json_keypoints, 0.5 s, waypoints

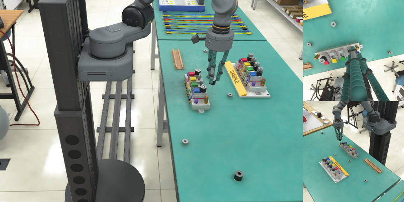R 479 -54 137, 1 0 -100, 49 -87 1, 24. Base. Camera 165 -1079 759, 5 81 -58, 100 -5 3
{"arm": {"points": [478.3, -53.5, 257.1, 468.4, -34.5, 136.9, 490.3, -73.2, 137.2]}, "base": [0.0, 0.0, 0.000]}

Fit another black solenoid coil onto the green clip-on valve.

{"arm": {"points": [451.2, 12.4, 252.3, 441.6, 29.5, 132.3, 461.1, -4.8, 132.3]}, "base": [0.0, 0.1, 0.000]}
